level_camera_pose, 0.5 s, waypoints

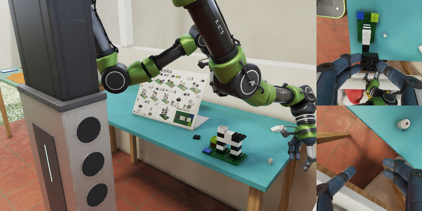R 506 529 796, 0 100 0, -4 0 100, 50, tips 0 -34 145, 12 33 146, -12 33 147. L 252 300 961, 24 96 -15, 67 -5 74, 25, tips 0 21 144, 12 -21 146, -12 -21 146. Base. Camera 581, -1 35 94, 100 2 0
R626632449500600500496500600050t500500500i500500500m500500500 L563575490524596485567495574025t500500500i500500500m500500500 B500500500

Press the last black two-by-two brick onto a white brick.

Rm500499500 L564600486498600496566504575011t500473489i500525490m500525490
